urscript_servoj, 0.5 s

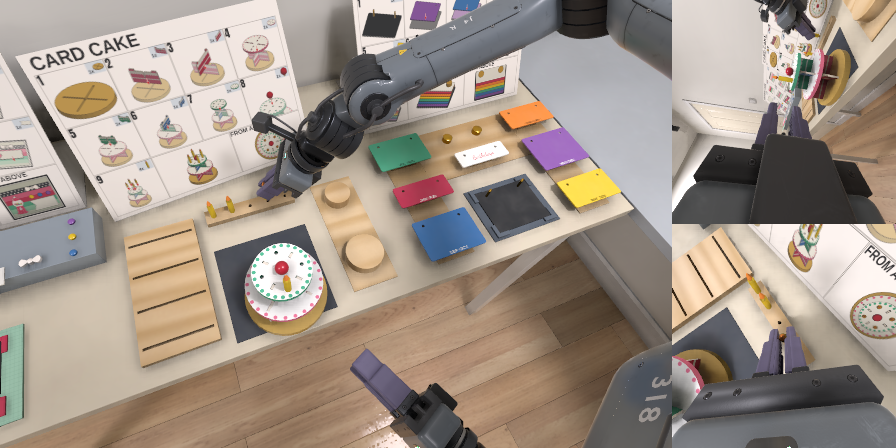R joints 79 45 -112 94 -24 -15 -87, 581 -166 53, 47 35 -81, 61 -80 0, 10. L joints -41 3 -58 108 46 30 -106, 243 -28 121, 100 -6 -1, -1 1 -100, 20. Torso joints 538. Base. Camera 231 82 646, 30 -41 -86, -75 -65 5
servoj([1.3703, 0.7775, -1.9512, 1.6474, -0.4260, -0.2666, -1.5172]) # right
rq_move(228) # right
servoj([-0.7230, 0.0536, -1.0137, 1.8861, 0.8094, 0.5200, -1.8576]) # left
rq_move(200) # left
set_torso([0.538])
set_base([0.000, 0.000, 0.0000])

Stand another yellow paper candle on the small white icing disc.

servoj([1.4875, 0.7858, -1.9083, 1.9668, -0.6209, -0.4535, -1.2668]) # right
rq_move(255) # right
servoj([-0.7230, 0.0538, -1.0146, 1.8883, 0.8095, 0.5190, -1.8594]) # left
rq_move(201) # left
set_base([0.000, 0.000, -0.0001])
